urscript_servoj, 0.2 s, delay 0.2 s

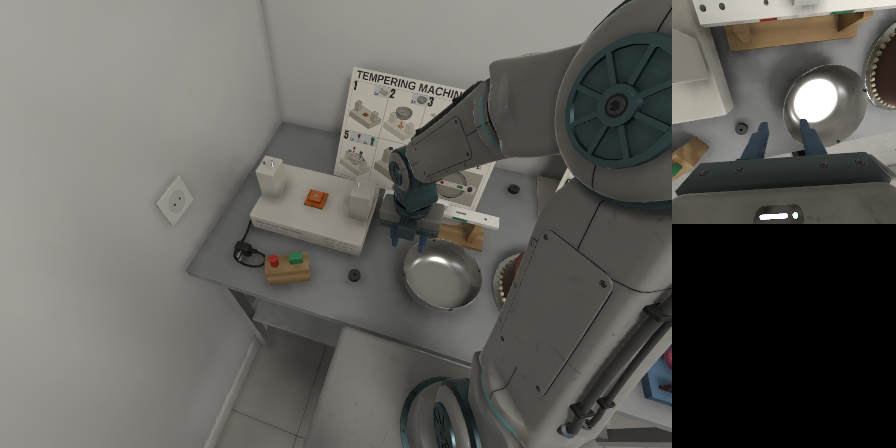R joints -22 13 8 133 -13 38 42, 368 141 141, 0 -13 -99, -3 -99 13, 44. Torso joints 580. Base. Camera -9 173 719, 53 18 -83, 33 -95 0
servoj([-0.3801, 0.2318, 0.1333, 2.3180, -0.2310, 0.6663, 0.7292])
rq_move(153)
set_torso([0.580])
set_base([0.000, 0.000, 0.0000])

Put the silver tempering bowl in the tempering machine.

servoj([-0.3825, 0.2417, 0.1310, 2.3247, -0.2371, 0.6505, 0.7356])
set_base([0.000, 0.000, -0.0002])
